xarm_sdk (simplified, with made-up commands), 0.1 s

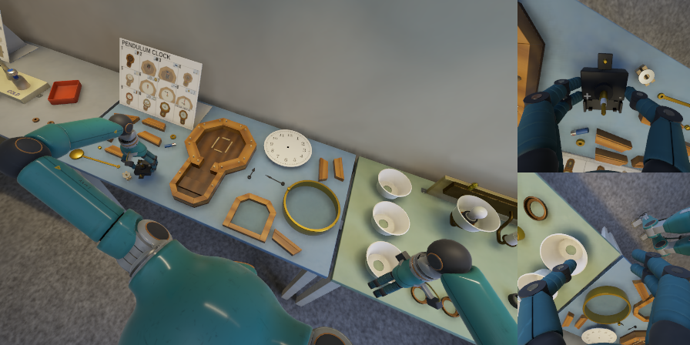R 347 -351 203, 0 0 -100, -81 59 0, 79, tips 0 -49 145, 12 48 147, -12 48 147. L 326 588 71, 0 0 -100, -50 87 0, 57, tips 0 37 145, 12 -37 147, -12 -37 147. Base. Camera 24 -59 907, 52 23 -82, 49 -87 7
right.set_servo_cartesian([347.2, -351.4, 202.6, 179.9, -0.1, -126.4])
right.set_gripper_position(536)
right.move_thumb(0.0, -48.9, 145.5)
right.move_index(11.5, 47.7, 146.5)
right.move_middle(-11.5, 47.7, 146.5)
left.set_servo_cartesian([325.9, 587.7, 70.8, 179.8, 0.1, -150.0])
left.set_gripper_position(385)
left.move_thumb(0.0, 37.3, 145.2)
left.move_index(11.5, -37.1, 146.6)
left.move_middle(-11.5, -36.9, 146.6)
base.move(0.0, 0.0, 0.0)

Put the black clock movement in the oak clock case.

right.set_servo_cartesian([347.5, -351.1, 202.0, 179.9, -0.1, -126.4])
right.set_gripper_position(539)
right.move_thumb(0.0, -49.0, 145.4)
right.move_index(11.5, 48.2, 146.4)
right.move_middle(-11.5, 48.2, 146.4)
left.set_servo_cartesian([370.4, 563.6, 83.8, 179.9, 0.1, -153.3])
left.set_gripper_position(287)
left.move_thumb(0.0, 23.2, 142.5)
left.move_index(11.5, -25.5, 144.8)
left.move_middle(-11.5, -25.3, 144.8)
